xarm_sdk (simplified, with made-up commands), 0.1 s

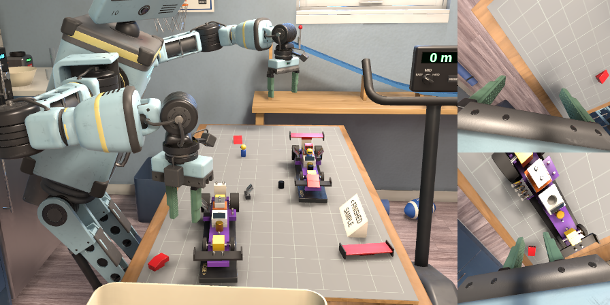R 278 -593 91, 0 0 -100, 91 -42 0, 38. L 604 260 143, 0 0 -100, -80 -59 0, 110. Base. Camera 334 -1452 528, 4 94 -34, 100 -4 -1
right.set_servo_cartesian([277.9, -593.0, 91.2, 179.9, -0.3, 65.3])
right.set_gripper_position(296)
left.set_servo_cartesian([603.6, 260.4, 142.8, -179.9, -0.2, -53.5])
left.set_gripper_position(848)
base.move(0.0, 0.0, 0.0)

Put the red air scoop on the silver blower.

right.set_servo_cartesian([243.3, -632.2, 70.1, 180.0, 0.2, 54.2])
left.set_servo_cartesian([604.0, 260.5, 142.3, -179.9, -0.1, -53.5])
